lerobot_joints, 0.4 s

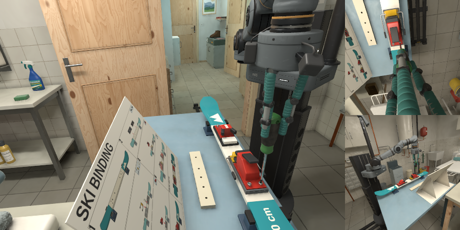R joints 15 -57 63 18 -43 124 86, 576 291 240, -1 -1 -100, -100 -4 1, 31. Torso joints 844. Base. Camera 960 476 471, -49 -75 -45, -81 58 -7
{"j1.pos": 15.0, "j2.pos": -57.3, "j3.pos": 62.6, "j4.pos": 18.1, "j5.pos": -43.5, "j6.pos": 124.2, "j7.pos": 86.4, "grip.pos": 24, "t1.pos": 844.4, "forward.pos": 0.0, "left.pos": 0.0, "turn_left.pos": 0.0}

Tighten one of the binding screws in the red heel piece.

{"j1.pos": 15.1, "j2.pos": -57.5, "j3.pos": 63.9, "j4.pos": 15.0, "j5.pos": -44.9, "j6.pos": 126.7, "j7.pos": 136.3, "grip.pos": 12, "t1.pos": 842.1, "forward.pos": 0.0, "left.pos": -0.1, "turn_left.pos": 0.0}
